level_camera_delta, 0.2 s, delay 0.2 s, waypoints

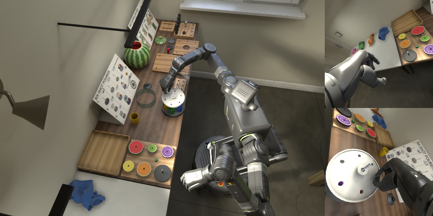R -5 1174 918, -8 100 2, -75 -4 -66, 5, tips 18 32 124, 18 58 126, 7 45 62, -10 43 56, -22 42 51. L 101 995 261, 0 100 0, 99 0 12, 33, tips 15 -13 125, 15 -80 126, 6 -43 74, -10 -41 66, -22 -39 59. Base. Camera 1314, -2 83 55, 100 3 0

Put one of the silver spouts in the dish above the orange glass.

R498499498500500500495t503520493i501478491m500499501r500499500l500500500 L499500499501500500501t500500500i500501500m500500500r500500499l500500500 B500500500
